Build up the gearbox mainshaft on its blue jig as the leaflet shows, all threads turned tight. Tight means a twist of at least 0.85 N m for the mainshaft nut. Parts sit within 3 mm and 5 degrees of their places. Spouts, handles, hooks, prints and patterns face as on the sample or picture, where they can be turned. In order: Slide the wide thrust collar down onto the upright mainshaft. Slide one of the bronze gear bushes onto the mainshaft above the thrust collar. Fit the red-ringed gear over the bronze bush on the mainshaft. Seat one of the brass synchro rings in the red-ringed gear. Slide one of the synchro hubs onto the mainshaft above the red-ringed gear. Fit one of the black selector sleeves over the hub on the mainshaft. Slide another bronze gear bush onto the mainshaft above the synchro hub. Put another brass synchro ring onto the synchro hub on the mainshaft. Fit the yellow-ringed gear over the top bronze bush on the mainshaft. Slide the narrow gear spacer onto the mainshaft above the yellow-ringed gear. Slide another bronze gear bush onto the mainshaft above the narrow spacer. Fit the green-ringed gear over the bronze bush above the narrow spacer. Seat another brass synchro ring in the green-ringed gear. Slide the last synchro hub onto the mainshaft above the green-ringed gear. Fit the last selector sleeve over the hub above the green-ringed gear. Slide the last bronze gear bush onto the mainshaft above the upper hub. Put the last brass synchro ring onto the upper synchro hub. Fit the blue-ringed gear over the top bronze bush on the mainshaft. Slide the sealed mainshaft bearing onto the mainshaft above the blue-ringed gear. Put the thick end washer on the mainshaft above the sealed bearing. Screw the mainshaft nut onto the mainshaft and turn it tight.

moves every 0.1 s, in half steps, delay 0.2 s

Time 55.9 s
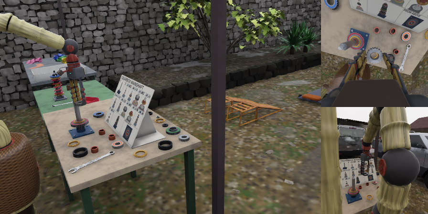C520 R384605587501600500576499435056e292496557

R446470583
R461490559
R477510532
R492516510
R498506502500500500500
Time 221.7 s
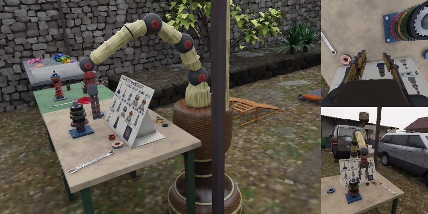C520 R403632589499600500462500592055e490518627

R569564464
R555550473
R539534482
R518514492
hold
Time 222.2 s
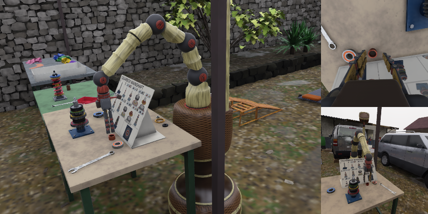C520 R418648580500600501463499593055e495519622

hold
hold
R502496502
hold
R499498504
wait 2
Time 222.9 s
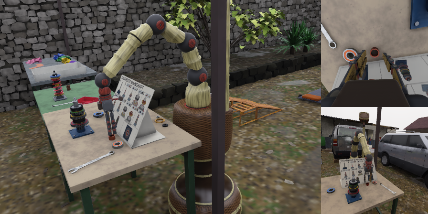C520 R421650579500600500463500593055e495520621

R502496502
hold
hold
R502508502
R502520500
R502530500
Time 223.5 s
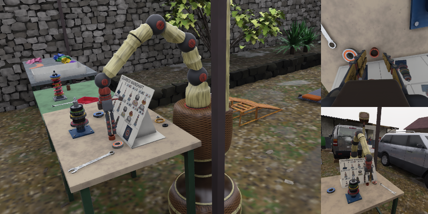C520 R420650579500600500463500593055e495520621

R502530502500502502490
R502526502
R503518503
R502508502
hold
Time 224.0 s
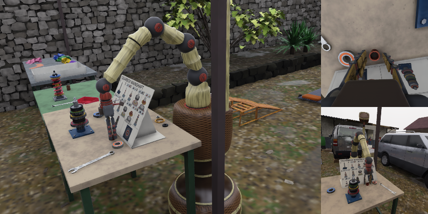C520 R420658579500600500463500593055e492523619

hold
R500496502498500500460
R500496502498500500460
R500496502500500500460
R502496502500500500464
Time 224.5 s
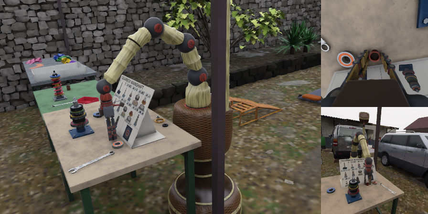C520 R421659579500600500463500593038e492523619

hold
hold
hold
hold
R500478502
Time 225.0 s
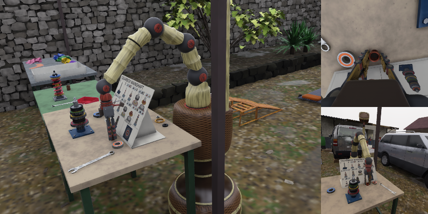C520 R421659579500600500463500593035e492523619

R500454502
R500422502
R502402502
R500386502
R495382505
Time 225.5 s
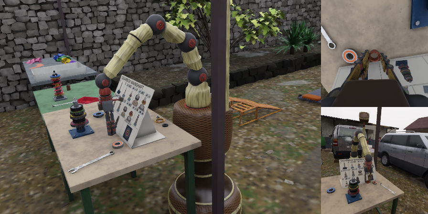C520 R421649579500600499463500593035e495520621

R481384512
R465390521
R446406534
R429422544
R415440552
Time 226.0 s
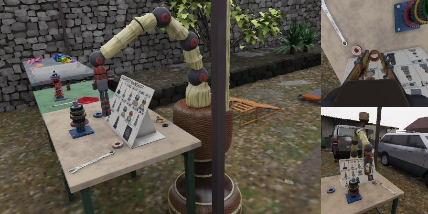C520 R416620582500600499463501593035e502511626

R408450556
R408456558
R408456556
R408456556
R408456556
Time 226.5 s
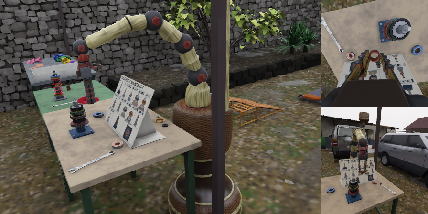C520 R394607595501600499463501593035e492515630

R413458555
R420464550
R444486535
R470508518
R492512507
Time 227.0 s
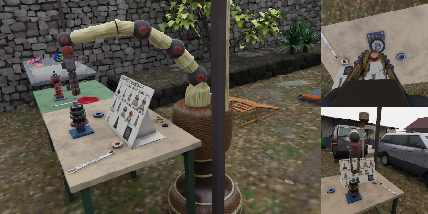C520 R373598607501600499463501593035e475526633

hold
hold
hold
hold
R502498498
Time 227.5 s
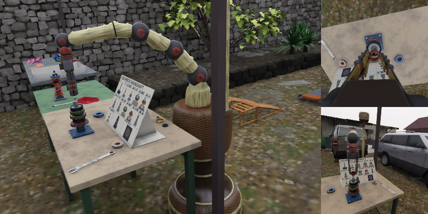C520 R369599609500600500463500593035e471529634

hold
R505496497
R505496497
hold
hold
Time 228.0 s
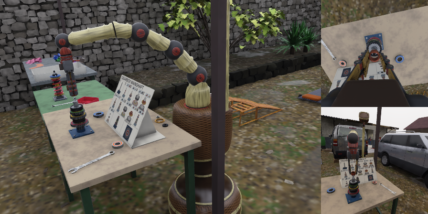C520 R369600609500600500463500593035e471529634

hold
R504512499
R504526499
R504536501
R502530500
R504526501
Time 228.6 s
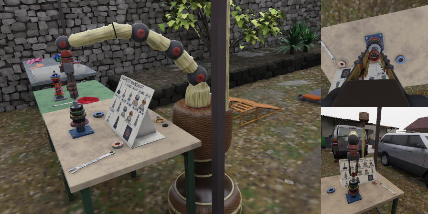C520 R369603609500600500463500593035e471529634

R504526501
R504532501
R504538499
R502532498
R504520499
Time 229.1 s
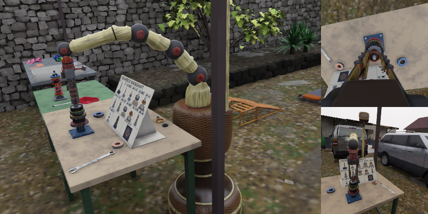C520 R369612609500600500463500593035e471531633

hold
R504500499
hold
hold
R502498498500500500514
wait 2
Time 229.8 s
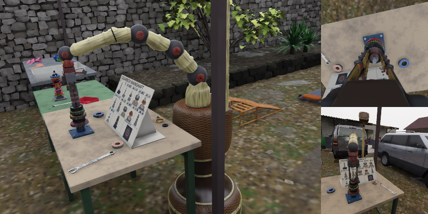C520 R369617609500600500463500593035e470531633

hold
R504496501
hold
hold
hold
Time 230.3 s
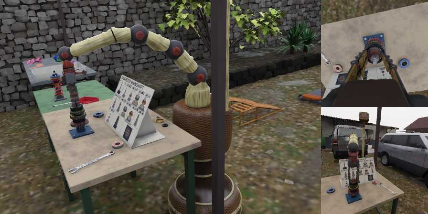C520 R369617609500600500463500593049e470532633

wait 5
R502476502
R503452503500502500500
R506420501500504500500
R518404502500506500535
R538396504500506500500
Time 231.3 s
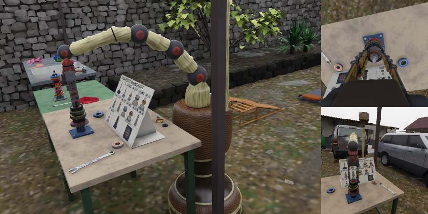C520 R369613609500600500464500593049e471531634

R565406510500508500500
R589430515500512500500
R606452518500518500500
R615470518500518498500
R617476519500516498500
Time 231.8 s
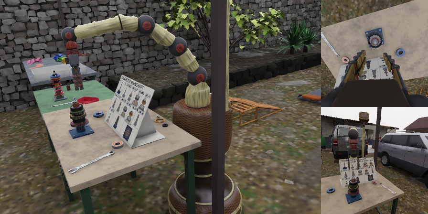C520 R380591611499600499470500595063e483518636

R617480519500514498500
R616480521500514498500
R616480521500514498500
R616480521500514498500
R617480519500514498500
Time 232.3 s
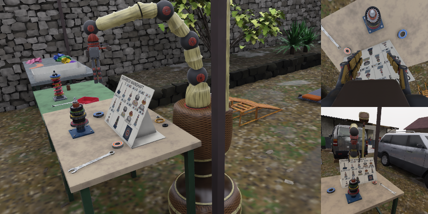C520 R409585616499600499484500599084e511502642

R617480519500514498500
R617480519501512496500
R616478521501512496500
R614478520500514498500
R614478520500514498500
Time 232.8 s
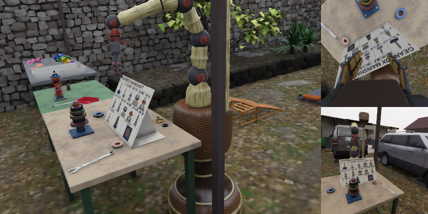C520 R438581622499600500496500600084e539495649

R616478521500514498500
R616482521500514498500
R614492520500516498500
R610508521501518496500
R590542517499516496500
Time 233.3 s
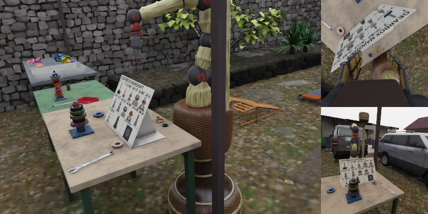C520 R467577627499600500508500600084e567495657

R567576512498512498500
R535602507500508498500
R513610505500506498500
R502614502500506498500
R502614502500506500500
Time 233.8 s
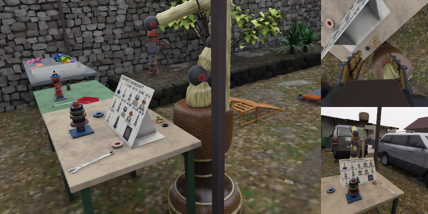C520 R487588631499600499520501598084e584500663

R502614502500506500500
R503614503498508502500
R502614502498508502500
R502612502500506502500
R502608502500506502500
